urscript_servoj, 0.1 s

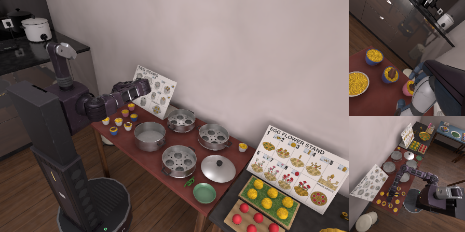R joints 90 11 -114 95 82 -29 8, 431 140 119, 0 0 -100, 16 99 0, 30, tips 13 10 91, 13 69 92, 5 37 62, -9 34 55, -18 33 50. Torso joints 647. Base. Camera -466 -894 1044, 69 39 -61, 52 -85 4
servoj([1.5679, 0.1842, -1.9900, 1.6597, 1.4387, -0.5094, 0.1399])
rq_move(160)
set_thumb([0.013, 0.010, 0.091])
set_index([0.013, 0.069, 0.092])
set_middle([0.005, 0.037, 0.062])
set_ring([-0.009, 0.034, 0.055])
set_little([-0.018, 0.033, 0.050])
set_torso([0.647])
set_base([0.000, 0.000, 0.0000])

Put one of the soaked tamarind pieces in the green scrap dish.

servoj([1.5685, 0.1862, -1.9902, 1.6629, 1.4356, -0.5082, 0.1426])
rq_move(159)
set_index([0.013, 0.068, 0.091])
set_middle([0.005, 0.037, 0.063])
set_base([0.008, 0.002, 0.0870])
